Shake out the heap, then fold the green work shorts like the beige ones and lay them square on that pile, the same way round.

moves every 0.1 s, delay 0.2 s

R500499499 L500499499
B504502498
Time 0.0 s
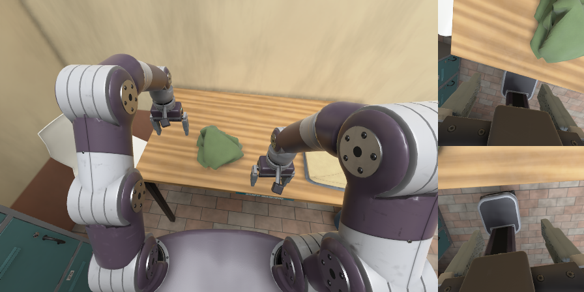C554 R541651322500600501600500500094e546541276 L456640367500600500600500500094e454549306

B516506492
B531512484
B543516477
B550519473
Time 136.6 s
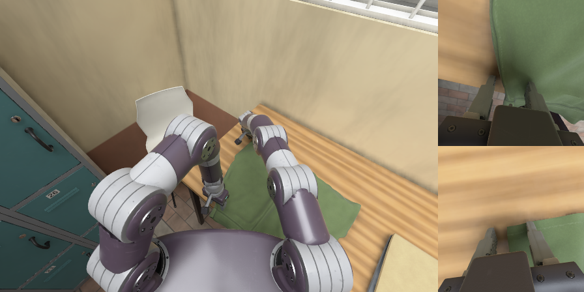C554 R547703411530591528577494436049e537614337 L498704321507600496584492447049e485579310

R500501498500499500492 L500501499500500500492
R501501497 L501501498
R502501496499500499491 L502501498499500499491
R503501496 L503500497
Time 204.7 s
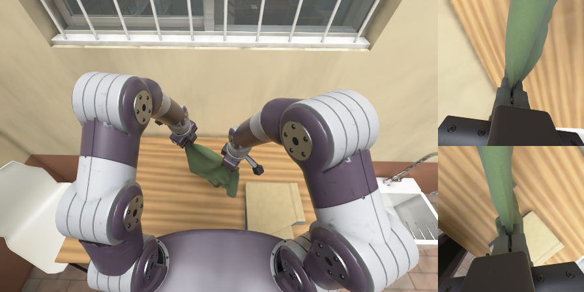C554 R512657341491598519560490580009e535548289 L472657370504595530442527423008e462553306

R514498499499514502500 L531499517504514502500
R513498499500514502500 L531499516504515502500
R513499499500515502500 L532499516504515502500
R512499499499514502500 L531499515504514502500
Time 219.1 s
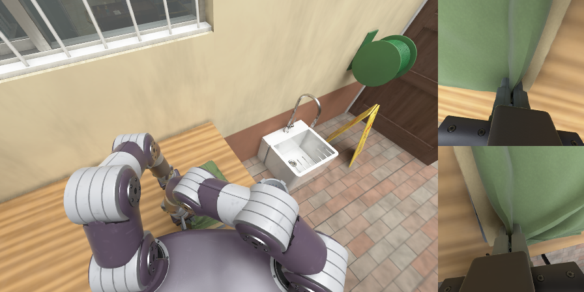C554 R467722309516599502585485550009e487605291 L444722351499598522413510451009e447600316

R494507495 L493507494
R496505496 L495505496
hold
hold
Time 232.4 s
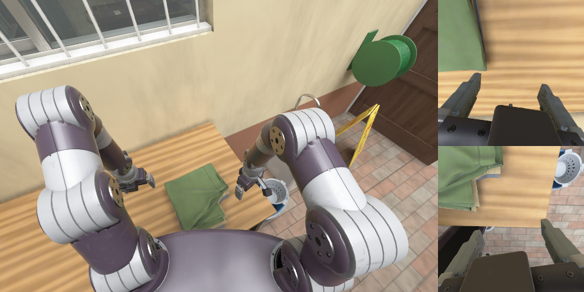C554 R529688332500600500575500567094e536567303 L420685331494599512404498474094e430561308

hold
hold
hold
hold
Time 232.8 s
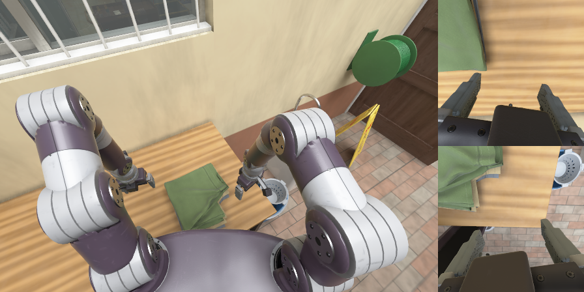C554 R529688332500600500575500566094e536567303 L420685331494599512404498474094e430561308

done
